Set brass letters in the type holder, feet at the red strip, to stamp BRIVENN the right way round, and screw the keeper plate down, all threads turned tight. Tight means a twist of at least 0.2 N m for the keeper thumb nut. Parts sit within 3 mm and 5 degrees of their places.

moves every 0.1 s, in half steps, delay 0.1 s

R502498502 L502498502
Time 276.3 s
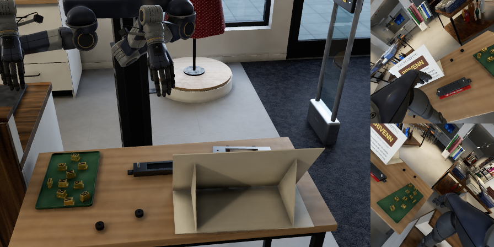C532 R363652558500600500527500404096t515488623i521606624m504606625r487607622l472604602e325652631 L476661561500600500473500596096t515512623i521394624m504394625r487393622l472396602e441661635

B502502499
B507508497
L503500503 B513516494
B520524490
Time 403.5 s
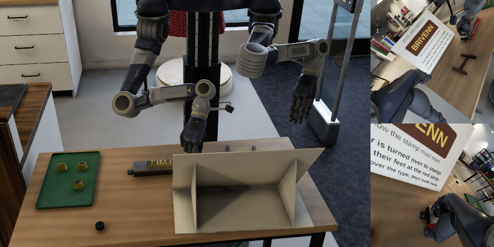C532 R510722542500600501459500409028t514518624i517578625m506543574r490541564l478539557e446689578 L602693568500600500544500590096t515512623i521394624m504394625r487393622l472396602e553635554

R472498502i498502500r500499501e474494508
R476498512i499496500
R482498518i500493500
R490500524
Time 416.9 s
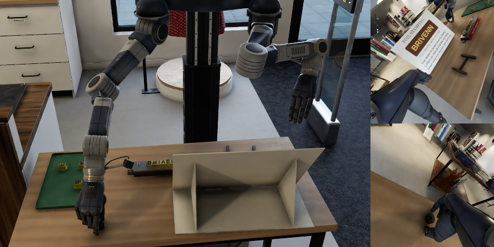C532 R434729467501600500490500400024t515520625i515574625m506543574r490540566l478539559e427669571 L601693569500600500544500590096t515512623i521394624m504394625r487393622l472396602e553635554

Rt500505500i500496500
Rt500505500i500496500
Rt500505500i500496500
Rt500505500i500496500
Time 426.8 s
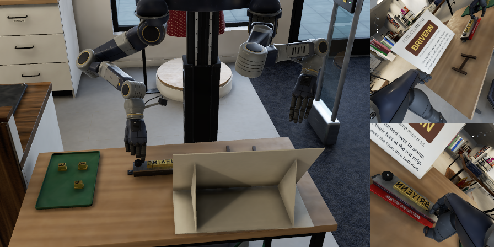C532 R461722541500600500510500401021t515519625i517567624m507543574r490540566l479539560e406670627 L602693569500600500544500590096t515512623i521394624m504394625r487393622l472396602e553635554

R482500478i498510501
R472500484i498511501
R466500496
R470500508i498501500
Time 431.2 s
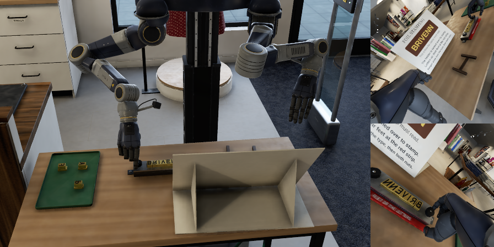C532 R455722537500600500510501401028t515519625i514581626m507543574r490540566l479539560e401661622 L601693568500600500544500590096t515512623i521394624m504394625r487393622l472396602e553635554

R494498524i501495500
R502498526i501494500
R514500526i502494500
R524500522i502494500
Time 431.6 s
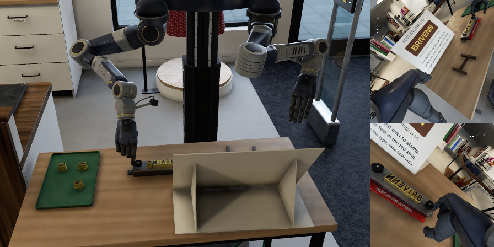C532 R453722542500600500510500400027t515519625i514577625m507543574r490540566l479539560e401660628 L601693569500600500544500590096t515512623i521394624m504394625r487393622l472396602e553635554

R530498512
R536498502
R532500490
R524500478i501504500
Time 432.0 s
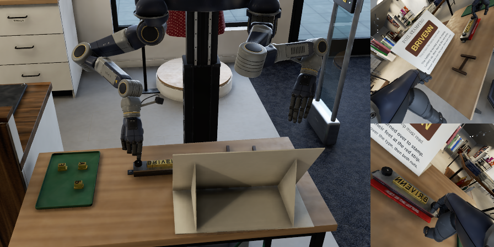C532 R458722544500600500510500400023t515519625i516569625m507543574r490540566l479539560e403663629 L601692569500600500544500590096t515512623i521394624m504394625r487393622l472396602e553635554

R510500474i500506501
R498500472i500508501
R492500478i499510501
Ri498510500
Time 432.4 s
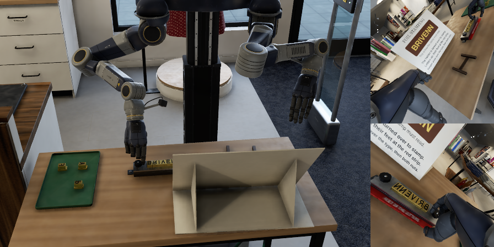C532 R461722539500600501510500401022t515519625i517570625m507543574r490540566l479539560e403666622 L602693569500600500544500590096t515512623i521394624m504394625r487393622l472396602e553635554

Ri498508500
Ri497505500
Ri498502500
hold
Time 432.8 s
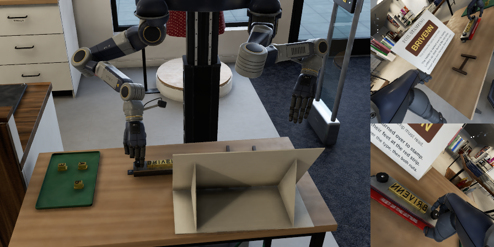C532 R460722538500600500510500401027t515519625i515579625m507543574r490540566l479539560e403665622 L601693569500600500544500590096t515512623i521394624m504394625r487393622l472396602e553635554

Ri498499500
R496494500500500500500i498498500
R496482500500496500500i499498500
R496474498500482502500i499497500
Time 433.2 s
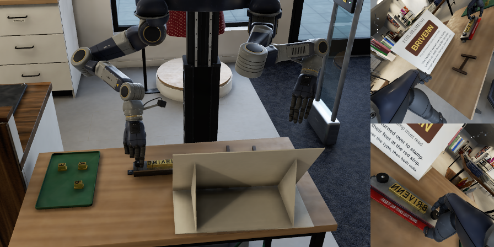C532 R460721538501600501511501401028t515519625i514579626m507543574r490540566l479539560e403665622 L602693569500600500544500590096t515512623i521394624m504394625r487393622l472396602e553635554

R494476496500460502500i500496500e468420476
R496484494500448500500i500497500e466398466
R498492492500444498500i501498500e477398458
R498496490500444498500
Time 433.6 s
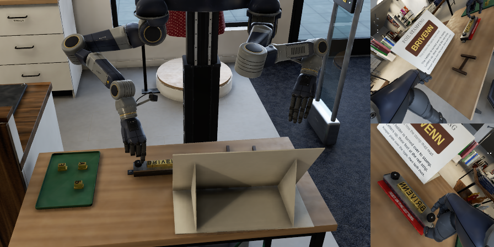C532 R459717537499600501536501407026t515519625i514576626m507543574r490540566l479539560e397650617 L601693569500600500544500590096t515512623i521394624m504394625r487393622l472396602e553635554

R496496490498446500500
R494496490498448500500e502488476
R496496492500448500500e506546494
R500498494500450498500
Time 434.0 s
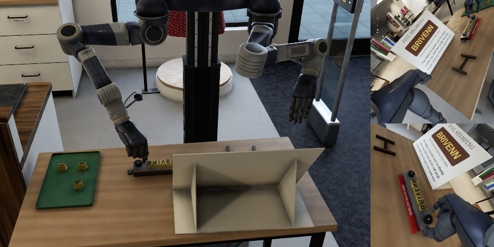C532 R458717534499600501574501433025t515519625i515575626m507543574r490540566l479539560e396637609 L601693568500600500544500590096t515512623i521394624m504394625r487393622l472396602e553635554

R500498496498456498500
R500498498498468500500
R500498500500482500500
R502498500
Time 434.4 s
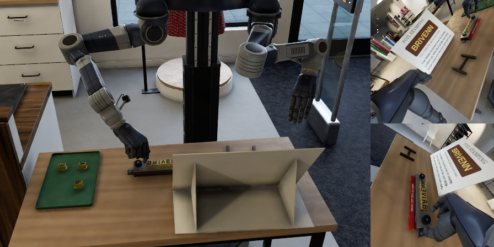C532 R458716533500600500590500457025t515519625i515575626m507543574r490540566l479539560e397646607 L601693569500600500544500590096t515512623i521394624m504394625r487393622l472396602e553635554

R502498502500498500500
hold
hold
hold
Rt500499500i500502500m499500501
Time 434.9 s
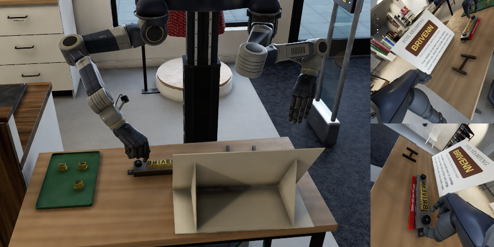C532 R458716533500600500591500458025t515519625i515575626m507543574r490540566l479539560e397646607 L601693569500600500544500590096t515512623i521394624m504394625r487393622l472396602e553635554

Rt500492501i502509501m499501512
Rt500482501i504519501m498511532
Rt500474499i504525499m498540547
Rt501477497i506518498m501559537
Ri506512498m502545518
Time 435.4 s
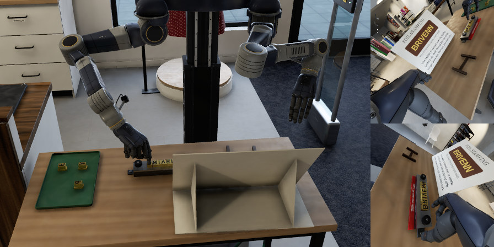C532 R458716533500600500591500458057t514502626i518594627m504554608r490540566l479539560e397646607 L601693569500600500544500590096t515512623i521394624m504394625r487393622l472396602e553635554

Rm502526502
Rm501511499
Ri500501500m500507500
hold
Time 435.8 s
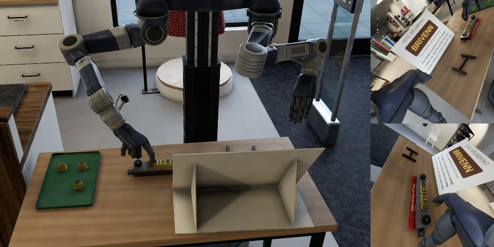C532 R458716533500600500591500458096t515488623i524605624m506601625r490540566l479539560e397646607 L601693569500600500544500590096t515512623i521394624m504394625r487393622l472396602e553635554

hold
Rt500508502i500497501m500496500
Rt500517502i500489501m500488500
Ri500489501
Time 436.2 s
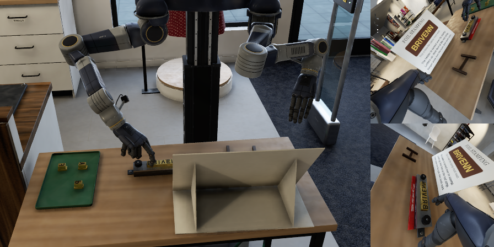C532 R458716533500600500591500458096t515492624i524604625m506604625r490540566l479539560e397646607 L601693569500600500544500590096t515512623i521394624m504394625r487393622l472396602e553635554

Rt500511500i500488500m500488500
Rt500509500i500489500m500488500
Rt499511500i500489500m500488500
Rt500512500i500489500m500488500
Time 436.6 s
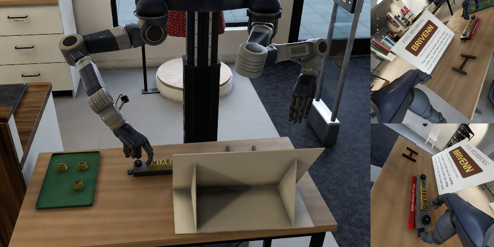C532 R458716533500600500591500458068t515507625i524590626m506590625r490540566l479539560e397646607 L601693569500600500544500590096t515512623i521394624m504394625r487393622l472396602e553635554

Rt500510500i500489500m500488500
Rt500499500i500499500m500499500
Rt500505499i500497499m500497499r500500499l500500499
Rt500499500i500499500m500499500r500500501l500499500
Rt500505499i500495500m500495500r500500499
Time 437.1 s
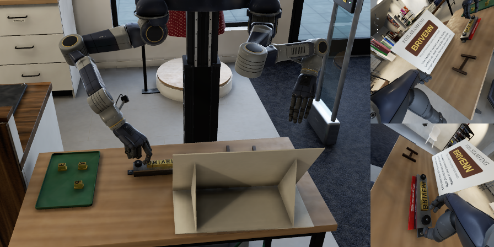C532 R458716533500600500591500458047t515517625i524579625m506579625r490540566l479539559e397646607 L601693569500600500544500590096t515512623i521394624m504394625r487393622l472396602e553635554

Rt500501500i500498500m500498500r500500501l500500501
Rt500503500
Rt500508499i500497500m500497499r500500499l500501498
Rt500501500i500499500m500499500r499500500l501500500
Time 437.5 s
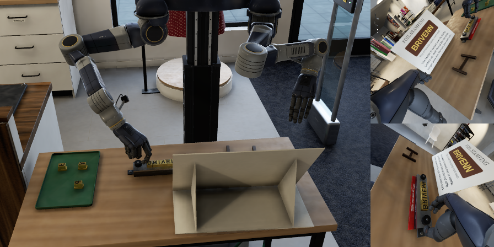C532 R458716533500600500591500458039t515521624i524575625m506575625r490540566l479539560e397646607 L601693569500600500544500590096t515512623i521394624m504394625r487393622l472396602e553635554

Rt500498500i500499500r500500501
Rr500500501l500500501
hold
hold
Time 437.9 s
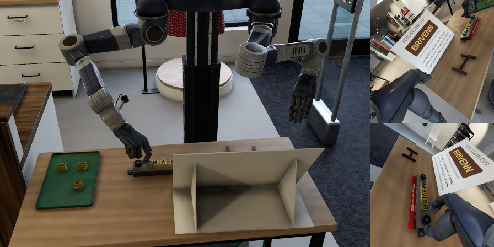C532 R458716533500600500591500458036t515522624i524573625m506573625r490540566l479539560e397646607 L601693569500600500544500590096t515512623i521394624m504394625r487393622l472396602e553635554

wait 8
R502500502
R502508502
R502520502
R502524502
R500524502
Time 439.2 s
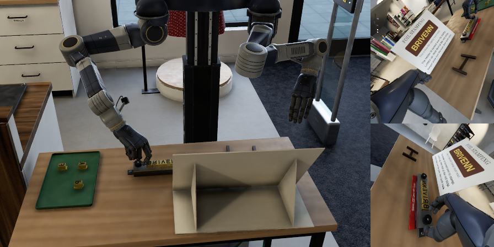C532 R458719533500600500591500458038t515521624i524573625m506573625r490540566l478539560e398648607 L601693569500600500544500590096t515512623i521394624m504394625r487393622l472396602e553635554

R500518502e502504492
R502512502500500502500e500500494
Re502502494
Ri501503501m500500501
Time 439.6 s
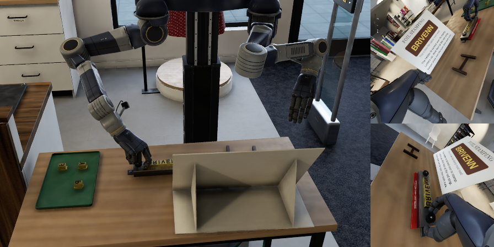C532 R458723533500600500591500458036t515521624i523571625m506573625r490540566l478539560e398649606 L601693569500600500544500590096t515512623i521394624m504394625r487393622l472396602e553635554

hold
Ri501504501
Rt500503500i501500501m500497501
R502504504t500505500i500497500m500495500
R502506504i500496500
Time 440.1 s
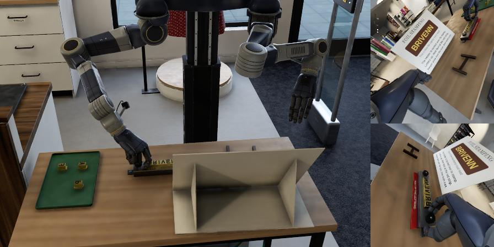C532 R458722533500600500591500458035t515521624i523570625m506572625r490540566l478539560e398650606 L601693569500600500544500590096t515512623i521394624m504394625r487393622l472396602e553635554

Rt500504500i500495500m500495500
Rt500504500m500495500
Rt500499500i500496500m500495500
Ri500495500m500495500
